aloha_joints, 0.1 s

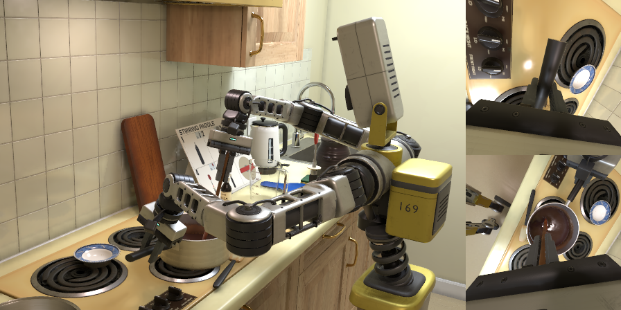R joints 105 -8 -80 68 -77 87 -57, 411 169 247, 3 27 -96, 69 69 22, 9. L joints 67 80 -68 109 -108 70 122, 465 402 93, 41 4 -91, 91 2 41, 23. Torso joints 467. Base. Camera -375 1341 673, 52 -81 -25, -83 -55 4
[1.166, 1.400, -1.182, 1.906, -1.886, 1.229, 2.131, 0.21, 1.838, -0.147, -1.394, 1.183, -1.352, 1.513, -0.994, 0.08, 0.467, 0.000, 0.000, 0.000]

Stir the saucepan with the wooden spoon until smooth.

[1.166, 1.399, -1.182, 1.906, -1.887, 1.229, 2.137, 0.16, 1.854, -0.205, -1.400, 1.030, -1.383, 1.498, -1.088, 0.00, 0.467, 0.000, 0.000, 0.000]
